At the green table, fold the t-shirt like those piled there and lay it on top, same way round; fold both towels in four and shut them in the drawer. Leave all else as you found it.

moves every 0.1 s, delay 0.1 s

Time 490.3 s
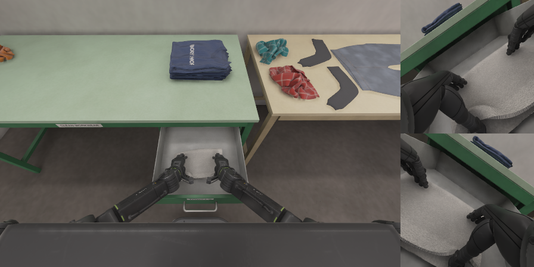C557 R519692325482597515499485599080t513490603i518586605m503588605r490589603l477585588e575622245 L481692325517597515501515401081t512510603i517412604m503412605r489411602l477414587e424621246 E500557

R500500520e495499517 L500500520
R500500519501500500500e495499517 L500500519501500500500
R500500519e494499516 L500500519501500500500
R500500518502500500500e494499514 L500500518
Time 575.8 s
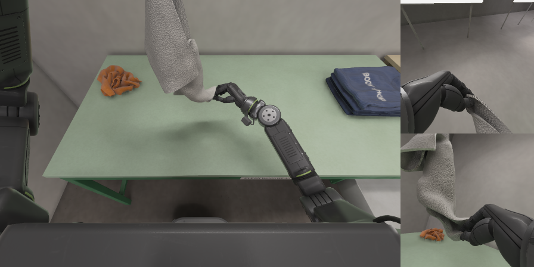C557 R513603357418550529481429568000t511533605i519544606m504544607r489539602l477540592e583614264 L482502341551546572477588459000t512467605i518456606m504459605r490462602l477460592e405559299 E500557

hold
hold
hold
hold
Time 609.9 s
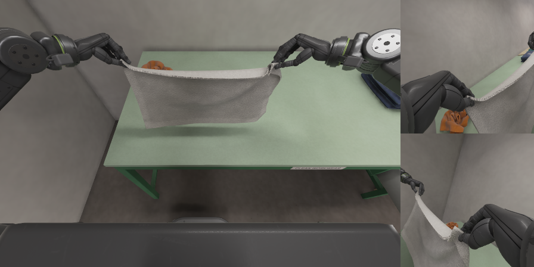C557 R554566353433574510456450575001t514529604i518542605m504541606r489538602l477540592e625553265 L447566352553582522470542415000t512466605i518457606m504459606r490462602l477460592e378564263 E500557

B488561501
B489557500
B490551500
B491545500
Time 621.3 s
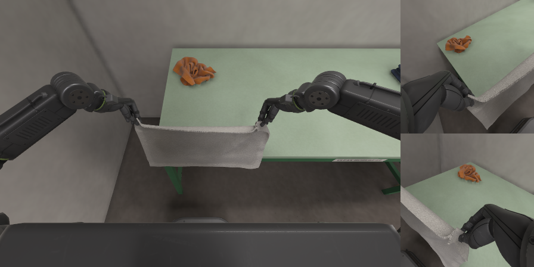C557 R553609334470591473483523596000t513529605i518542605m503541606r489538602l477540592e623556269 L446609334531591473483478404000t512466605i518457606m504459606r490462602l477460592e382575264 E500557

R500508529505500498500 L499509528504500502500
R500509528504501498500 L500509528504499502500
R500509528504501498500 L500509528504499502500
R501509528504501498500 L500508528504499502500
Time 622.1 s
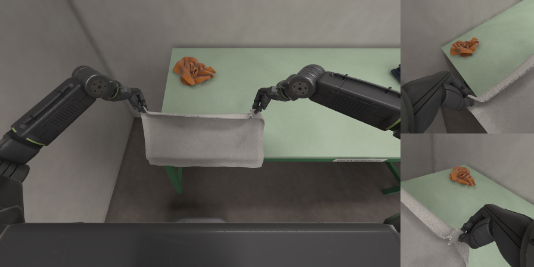C557 R553615353473594480484516597000t513529605i518542605m503541606r489538602l477540592e616559280 L446615352528594481485484402000t512466605i518457606m504459606r490462602l477460592e390581274 E500557

R500508528504500498500 L500508528504499502500
R501507528504500498500 L500507528504499502500
R501507528504501498500 L500507528504499502500
R501507526504501498500 L500507526504499502500
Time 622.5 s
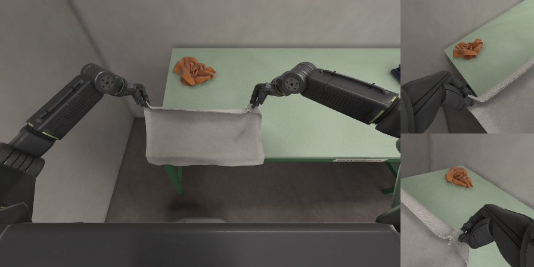C557 R553618362474595484485512598000t513529605i518542605m503541606r489538602l477540592e612562285 L446618362527595485486488402000t512466605i518457606m504459606r490462602l477460592e395583279 E500557

R500505519e488500513 L500505519
Re492499509 L500502510502500501500
hold
hold
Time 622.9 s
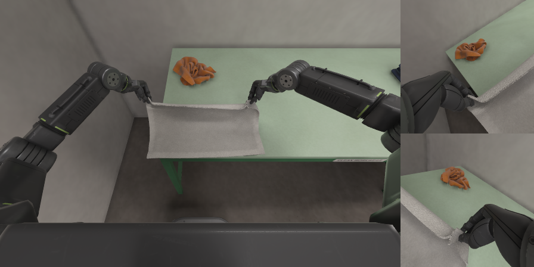C557 R553620369476596487486510598000t513529605i518542605m503541606r489538602l477540592e608562289 L446620369525596488486491401000t512466605i518457606m504459606r490462602l477460592e399584283 E500557

R500498499501500500500 L500499499
R500499499
hold
hold
hold
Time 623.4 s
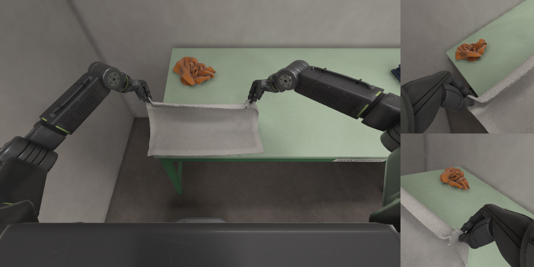C557 R553620370476596488486509599000t513529605i518542605m503541606r489538602l477540592e608562289 L446620369525596488486491401000t512466605i518457606m504459606r490462602l477460592e399584283 E500557

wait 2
R501499500 L499499500
R500499505499500500500 L500499508499500501500
R500499511498500500500 L500499517
R500499514497500499500 L500499522498500501500
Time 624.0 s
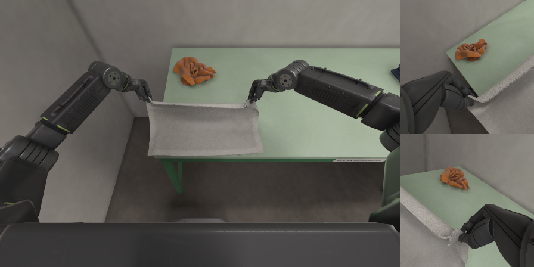C557 R553620371476596487486509599000t513529605i518542605m503541606r489538602l477540592e608562290 L446620370525596488486491401000t512466605i518457606m504459606r490462602l477460592e400584284 E500557

R500499514497500499500 L499500522497500501500
R500499511497500499500 L499499517497500501500
R500499507 L500499510
R500499501503501499500 L500499502503499500500e500498501
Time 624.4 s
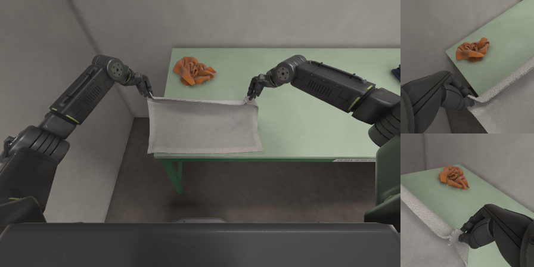C557 R553620375476596484486513598000t513529605i518542605m503541606r489538602l477540592e604562293 L446620377524596484486488402000t512466605i518457606m504459606r490462602l477460592e405583289 E500557

R501499497509501499500 L500498495509499501500
R500499492513502499500 L500499487513498501500
R499498488515502500500 L500498480516498501500
R499498485516502500500 L501499474516499500500
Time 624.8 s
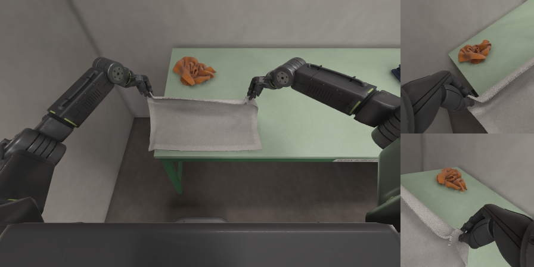C557 R553620374477597493487505599000t513529605i518542605m503541606r489538602l477540592e605563292 L446620376523597493488496401000t512466605i518457606m504459606r490462602l477460592e403583288 E500557

R499498483517501500500 L501499472516499500500
R498499482517501500500 L501499471516499500500
R499499481516501500500 L501499471516499500500
R499500481515501500500 L501500473515499500500
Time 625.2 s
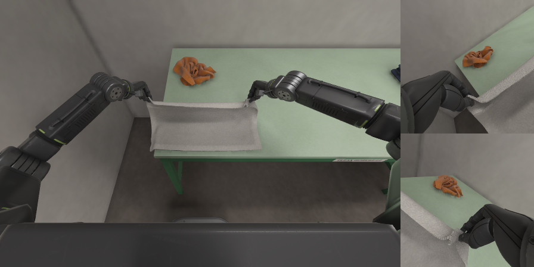C557 R553620371477597510489487599000t513529605i518542605m503541606r489538602l477540592e611565286 L446620369523597510490513401000t512466605i518457606m504459606r490462602l477460592e396586278 E500557

R499500481514501500500 L501500475514499500500
R499502480513502500500 L500502476513499500500
R500503479512502500500 L500503477512499500500
R500505478512502500500 L500505477512498500500
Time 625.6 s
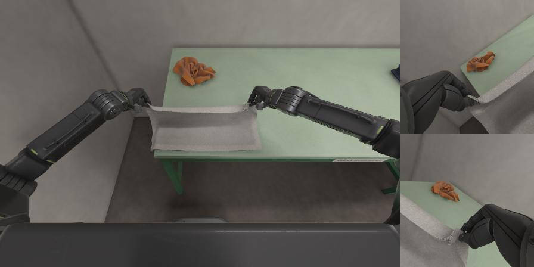C557 R552620365478594525491473596000t513529605i518542606m503541606r489538602l477540592e615569279 L446620362522594525491528404000t512466604i518457606m504459606r490462602l477460592e391589268 E500557

R500507477512501499500 L501506477512498500500
R500508477512501499500 L500508477512498500500
R500508477512501500500e505512481 L500509478511499500500
R500508478512502500500 L500509479511499500500
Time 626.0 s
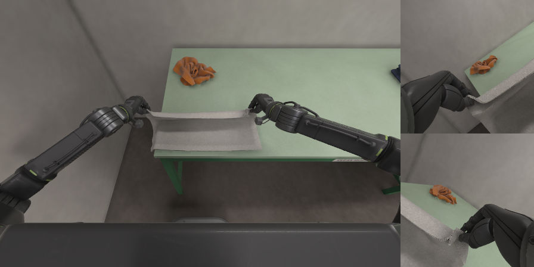C557 R553622359479590537492461592000t513529605i518542606m503541606r489538602l477540592e617573272 L446622356521590538493540409000t512466604i518457606m504459606r490462602l477460592e389592259 E500557

R500509479511502500500 L500509480511499500500
R499509480510502500500 L500509481511498500500e505516472
R500509481509501500500 L500510481510498500500
R500509481509501499500 L501510482509498500500
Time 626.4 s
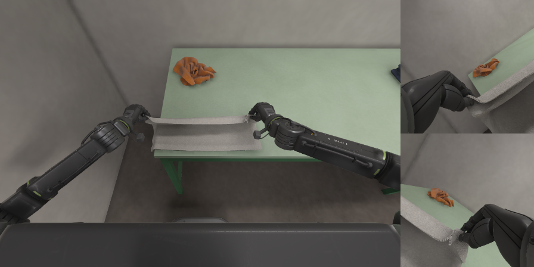C557 R552625353479586548494450587000t513530604i518543606m503541606r489538602l477540592e619577266 L446625350521585548494550414000t512465604i518457606m504459606r490462602l477460592e390597250 E500557

R500509482509501499500 L500510482508499501500
R500511483508502499500 L500511483508499501500
R499512483508502500500 L500511483508499501500
R500512484508502500500 L500512483508498501500
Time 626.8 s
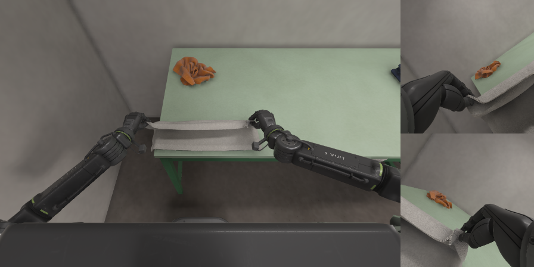C557 R553628348481581555495443582000t513530604i518543606m503541606r489538602l477540592e619580262 L446628345520581556495558419000t512465604i518457606m504459606r490462602l477460592e393601241 E500557

R499513483508501499500 L500513483508498501500
R500513484508501499500 L500514484508498501500
R499513485507501499500 L499514485507499501500
R499509489505501500500 L499511488505499500500
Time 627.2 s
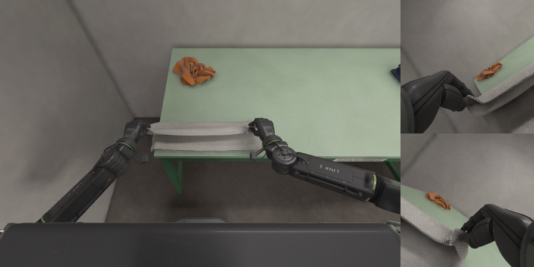C557 R553632344482576562495436577000t513530604i518543606m503541606r489538602l477540592e618584258 L447632341518576563496565424000t512465604i518457606m504459606r490462602l477460592e399608232 E500557

hold
R500502497502500500500
hold
hold
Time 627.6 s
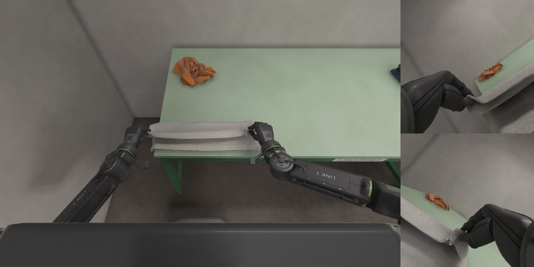C557 R552634342482574565496433574000t513530604i518543606m503541606r489538602l477540592e618586257 L446634339518573566496567426000t512465604i518457606m504459606r490462602l477460592e404611226 E500557

hold
hold
R500502495500499500500 L500502495500501500500
R501506491500498500500 L500506491500502500500
R501508488500497500500 L499508489500503500500
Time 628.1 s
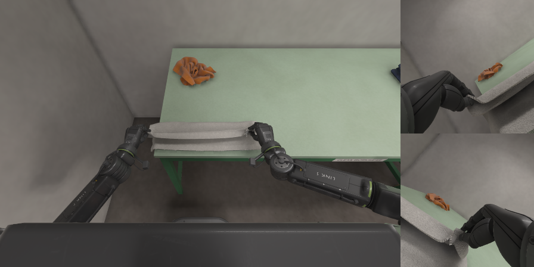C557 R552635341482574565495433574000t513530604i518543606m503541606r489538602l477540592e618586256 L446635338518574565496567426000t512465604i518457606m504459606r490462602l477460592e404611226 E500557

R501510487500497500500 L499509488
R501510488500497500500 L499510489500503501500
R500510490500497500500 L499511490500503500500
R500510491499497500500 L499510492500504500500
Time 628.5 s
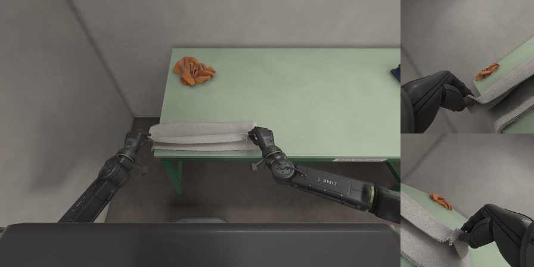C557 R553638338480574565493433574000t513530604i518543606m503541606r489538602l477540592e618586255 L446638335520574565494567426000t512465604i518457606m504458606r490462602l477460592e405611222 E500557

R500510492499496500500 L499510493499504500500
R501509494498496499500 L499509494499504501500
R501509495498496499500 L499509495498504501500
R501509496498496499500 L499509496498504501500
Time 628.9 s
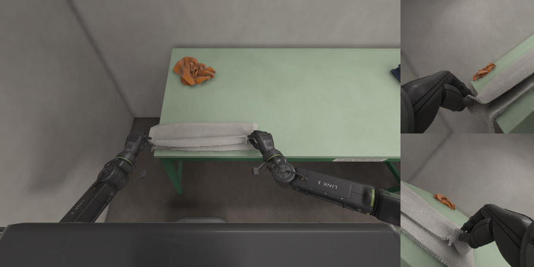C557 R553641336478575563490434575000t513530604i518543606m503541606r489538602l477540592e618586253 L446641333522574563490566426000t512465604i518457606m504458606r490462602l477460592e406611221 E500557

R500509497498496500500 L500509497498504500500
hold
R500503498
L499501499
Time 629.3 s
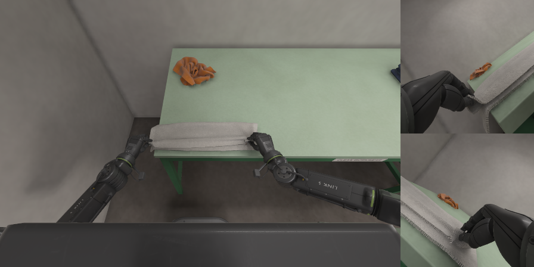C557 R553643335475576560487436575000t513530604i518543606m503541606r489538602l477540592e619586253 L447644332524575561488565425000t512465604i518457606m504458606r490462602l477460592e404610221 E500557

hold
R500500499
hold
R500500499499499499500
R500499500495495497500
R500498500491491495500 L500500498
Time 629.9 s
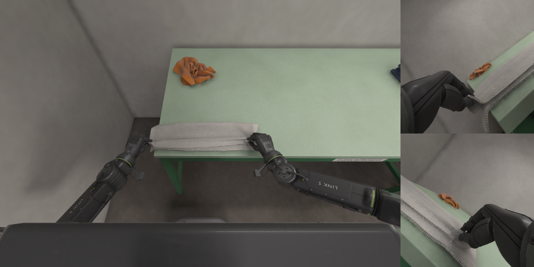C557 R553644335475576560486436576000t513530604i518543606m503541606r489538602l477540592e619586253 L446644332525576561487565425000t512465604i518457606m504458606r490462602l477460592e404610221 E500557

R500497500487488493500
R500497499485486492500 L499500498
R500496499484485492500
R500496499484485492500
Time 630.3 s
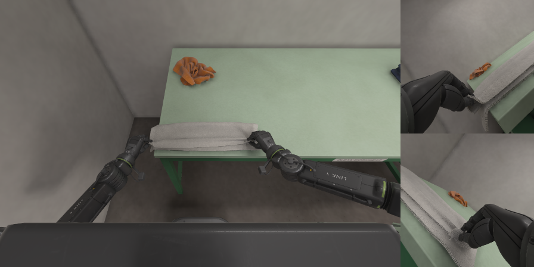C557 R553644335475585546472449581000t514530604i518543606m503541606r489538602l477540592e621581255 L446644332525576561487565425000t512465604i518457606m504458606r490462602l477460592e404610221 E500557

R500497499484485492500 L499500498
R500497499485485493500
R501497499491483496500
R501498498498482499500
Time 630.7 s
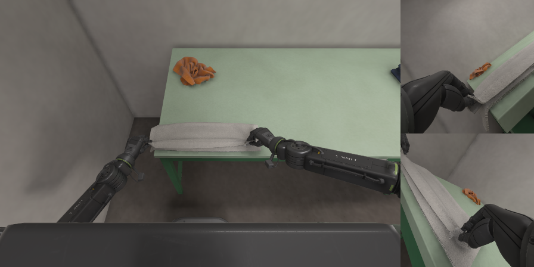C557 R553643334476593527455465582000t514530605i518543606m503541606r489538602l477540592e622573261 L446644332525576561487565425000t512465604i518457606m504458606r490462602l477460592e404610221 E500557

R502499497504480502500 L500500498
R502500497506479503500
R503501497507479503500 L500500498
R503501497507479503500
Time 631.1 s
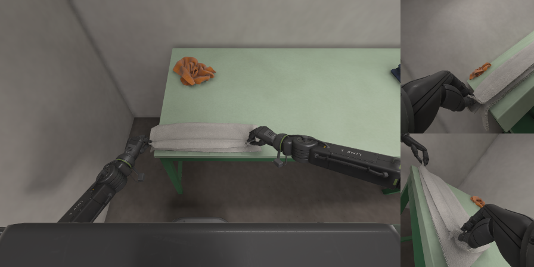C557 R553643333470592524439462570000t514530605i518543606m503540606r489538602l477540592e623571261 L446644331525576561487565425000t512465604i518457606m504458606r490462602l477460592e404610220 E500557

R503502497508479503500 L499501498
R503502497508479504500e495516496
R503502498508479504500
R503502498507480504500
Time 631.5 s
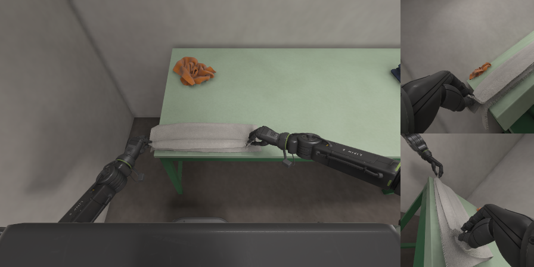C557 R553643333461589523427455551000t514530605i518543606m503540606r489538602l477540592e622575260 L446645331525576561487565425000t512465604i518457606m504458606r490462602l477460592e404610220 E500557

R502502498505485502500
hold
hold
hold
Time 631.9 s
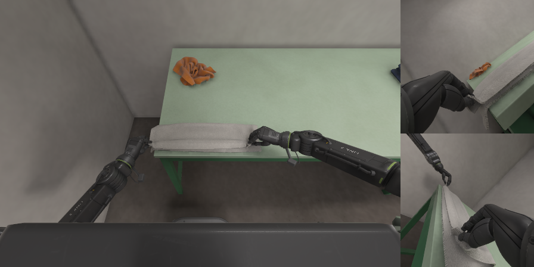C557 R554644333455587521421450537000t514530605i518543606m503540606r489538602l477540592e620579261 L446645331524576561487565425000t512465604i518457606m504458606r490462602l477460592e405610220 E500557

hold
L500500499
Rt504538478m502488493 Lt506464477i497523488m501512493
R499499500t502528487i498485493m501497497r499507501l498505501 L500499501t504475486i498514493m500504495r499494501l498494501
R498499500t499504498i500507501m500513500r499517502l497516502 L500498502t502499497i499494500m500490499r499486501l498485502
Rt498485500i499518500m500522500r500526500l499527500 L500498503t501517501i500483500m500482501r499480500l500477500
R498498500t498480500i499522499m500519500r501519500l501521499 L500498502t501522501i500482500m501486499
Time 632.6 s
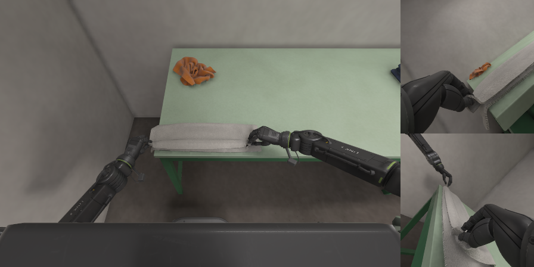C557 R554644333455587521421450536001t515531604i518545606m503544606r489545603l475545593e620579261 L446645331525576561487565425000t511464603i518455606m503454606r489456603l475454593e405610220 E500557

Ri499518498m501515499r501508499 L500498502t501521501i500484498m501487499r501492499
Rt499491500i500508499r501505499l502505499 L500498501t500509500i500493499m500494499r501493499l501495499
R499498499t500498500m500503500 L500498501t500502500i500498500
R499498499t500501500 L500498500
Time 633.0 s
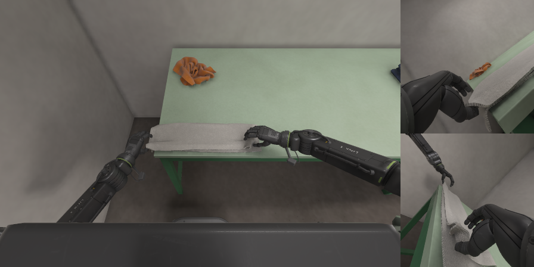C557 R553644333455587521421450536041t513512604i517566605m504565605r489563603l476567592e620579261 L446644332524576561487565425036t513485604i518437605m504438605r489441602l476436592e404610221 E500557

R499498499 L500498500t500499500i500501500r500499500
L499498499
R502498498 L499498497
R505498497 L497498495
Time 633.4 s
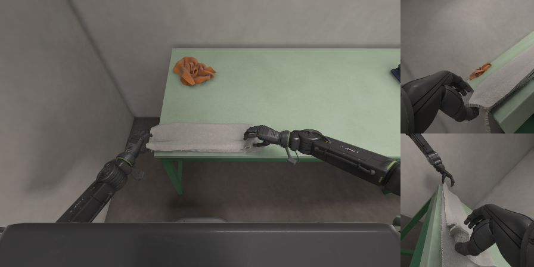C557 R553643333455587521421450536040t513513604i517566605m503566605r490566602l477568592e620578261 L446644333524576561487565425035t513484604i518437605m503437605r490437602l477435592e404610222 E500557

R509498496 L495498492
R513498494 L493499489
R517498493 L491499486
R520498492 L490499484
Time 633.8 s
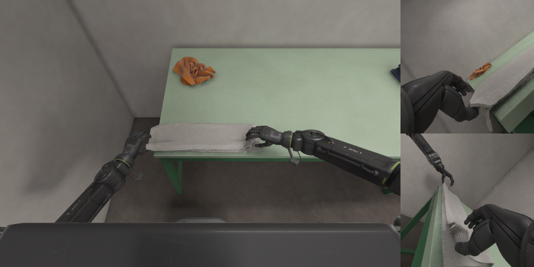C557 R555643332455587521421450536040t513513604i517566605m503566605r490566602l477568592e621578260 L445643331524576561487565425035t513484604i518437605m503437605r490437602l477435592e403609220 E500557

R522499491 L489499484
R522499492 L488499485
R520498493 L487499488
R518497494 L487498491499501500500
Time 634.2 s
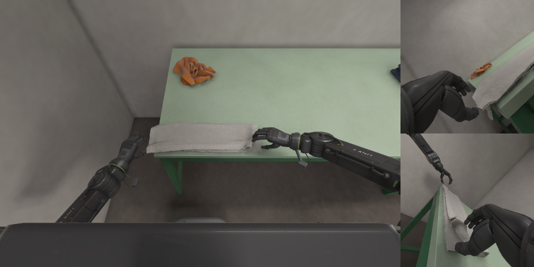C557 R562642330455587521421450536040t513513604i518566605m503566605r490566602l477568592e623575257 L442643326524576561487565425035t513484604i518437605m503437605r490437602l477435592e403607215 E500557

R515495495499502499500 L488495495494502501500
R512492497498505497500 L489491499489503502500
R510486498497507495500 L489486502484503504500e437443545
R508481498497508495500 L489482504481504504500
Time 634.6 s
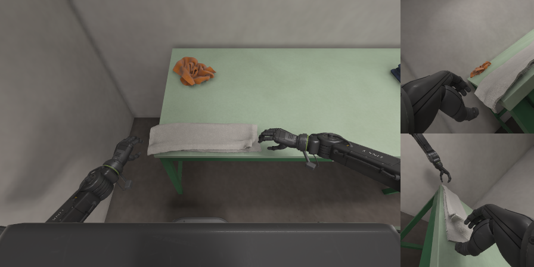C557 R567641328456587521421451538040t513513604i518566605m503566605r490566602l477568592e624573255 L438642324525578557486561422035t513484604i518437605m503437605r490437602l477435592e396601215 E500557

R507476498497508494500 L488478506480504505500
R507473498497508495500 L487474507480504505500
R506469498497508495500 L485471508480503506500
R505468498497508495500 L484470509481503505500
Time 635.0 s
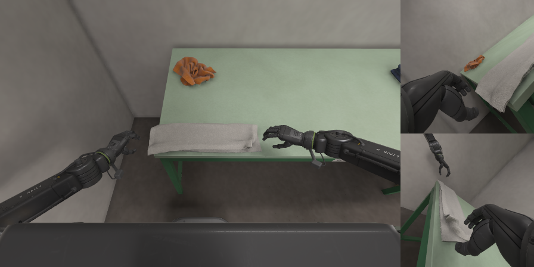C557 R570635328464591522422458546040t513513604i518566605m503566605r490566602l477568592e627565252 L436636326524589539479543412035t513484604i518437605m503437605r490437602l477435592e378580233 E500557

R503476499 L487477506486502504500
R502485499
hold
hold
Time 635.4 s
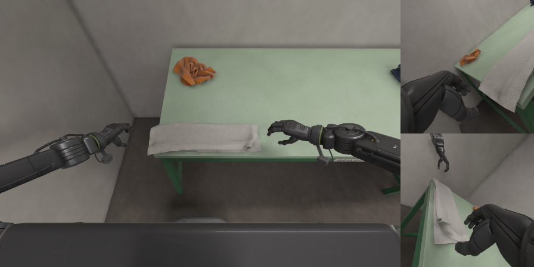C557 R571627328469593521424462553040t513513604i518566605m503566605r490566602l477568592e629559249 L432629328520595523476527407035t513484604i518437605m503437605r490437602l477435592e373564243 E500557

hold
hold
L498503486502496501500
L497506473504492502500
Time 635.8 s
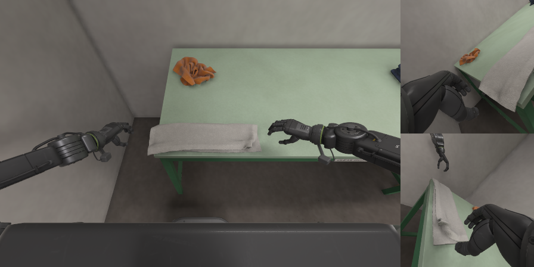C557 R572627328469593521424462553040t513513604i518566605m503566605r490566602l477568592e629559249 L432629328520596522475526407035t513484604i518437605m503437605r490437602l477435592e373563243 E500557

L498508462507490502500
L500509459508489502500
L501509460509489502500
L502511462509489502500
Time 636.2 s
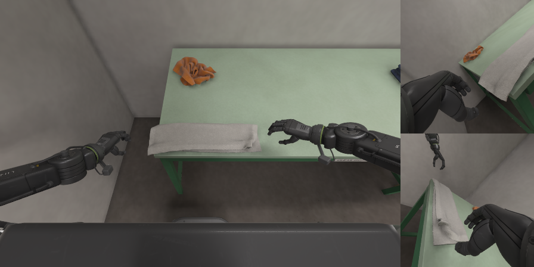C557 R572627328469593521424462553040t513513604i518566605m503566605r490566602l477568592e629559249 L430631319515595528483530406035t513484604i518437605m503437605r490437602l477435592e372559240 E500557

L502512464508491502500
L503514464507492502500
L505516465506494502500
L507518466505494502500
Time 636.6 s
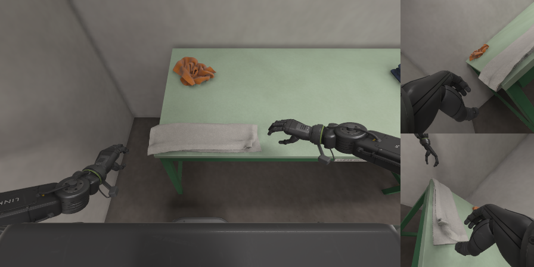C557 R572627328469593521424462553040t513513604i518566605m503566605r490566602l477568592e629559249 L431635308509592538493538408035t513484604i518437605m503437605r490437602l477435592e372560237 E500557

L509520468505495503500
L511522469505495503500e511534476
L513524470505495503500
L514524472504495502500
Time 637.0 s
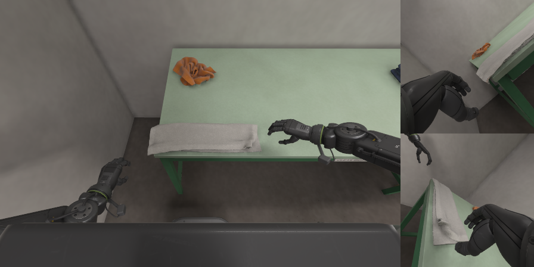C557 R572627328469593521424462553040t513513604i518566605m503566605r490566602l477568592e629559249 L433641298504590543497544410035t513484604i518437605m503437605r490437602l477435592e374569230 E500557

L511518479503496502500
hold
hold
hold
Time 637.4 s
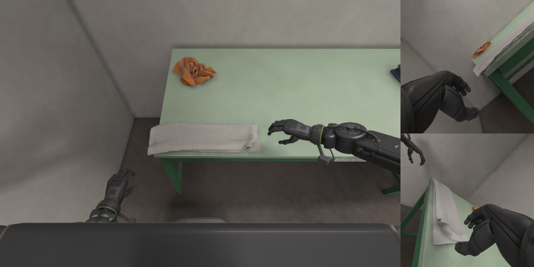C557 R572627328469593521424462553040t513513604i518566605m503566605r490566602l477568592e629559249 L437647291500588547500547412035t513484604i518437605m503437605r490437602l477435592e378579224 E500557

hold
L500500499
hold
hold
L500500500
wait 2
L500500500e502503492
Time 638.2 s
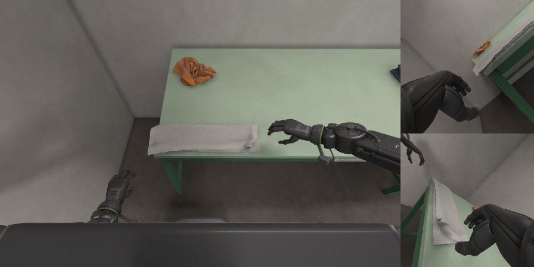C557 R572627328469593521424462553040t513513604i518566605m503566605r490566602l477568592e629559249 L437648291500588547500547412035t513484604i518437605m503437605r490437602l477435592e379579223 E500557

Le509507475
L501500499e517511457
Le527515442
Le538518433
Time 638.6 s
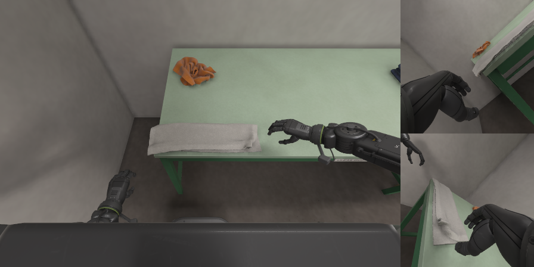C557 R572627328469593521424462553040t513513604i518566605m503566605r490566602l477568592e629559249 L438648291500588547500547412035t513484604i518437605m503437605r490437602l477435592e381581218 E500557

Le549520430
Le558521433
L497500499e564521441
L497500499e565519451
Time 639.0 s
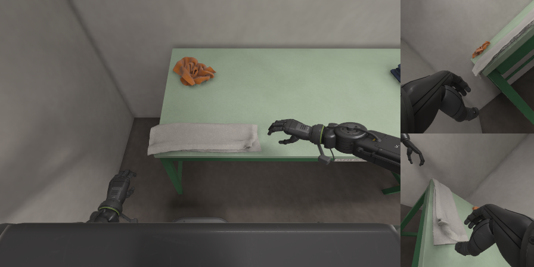C557 R572627328469593521424462553040t513513604i518566605m503566605r490566602l477568592e629559249 L438648291500589547500547411035t513484604i518437605m503437605r490437602l477435592e394587198 E500557

Le562517462
Le556514471
Le549512479
Le542510485
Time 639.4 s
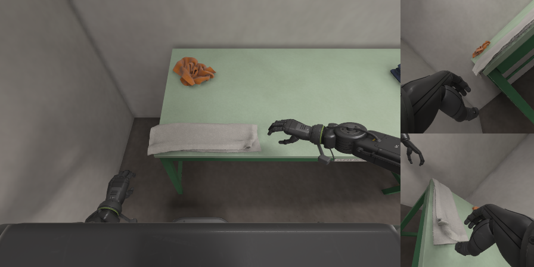C557 R572627328469593521424462553040t513513604i518566605m503566605r490566602l477568592e629559249 L437648291500589547500547411035t513484604i518437605m503437605r490437602l477435592e413593184 E500557

Le531508490
L499499500
hold
hold
